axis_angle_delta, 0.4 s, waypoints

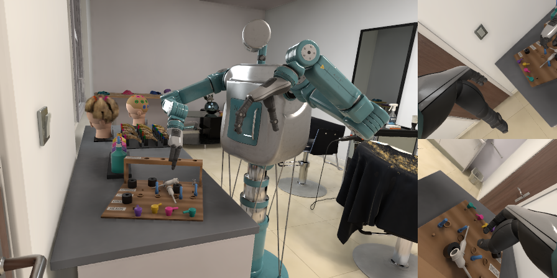R 494 29 129, 13 0 -99, 52 85 7, 8, tips 16 30 124, 15 63 125, 6 43 74. L 438 381 339, 0 0 -100, -97 26 0, 96, tips 15 12 123, 21 -106 124, 4 -106 125. Base. Camera 976 883 476, -58 -78 -24, -81 59 6

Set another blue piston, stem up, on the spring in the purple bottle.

right position: -0.8 4.5 -4.5; rotation: 0.27 0.55 -0.79 10.4; gripper: 0.8; thumb: 0.0 0.0 0.0; index: 0.0 0.1 0.0; middle: -0.1 0.0 0.0
left position: 0.0 0.0 0.0; rotation: -0.39 0.00 0.92 0.9
base: 0.0 0.0 0.0
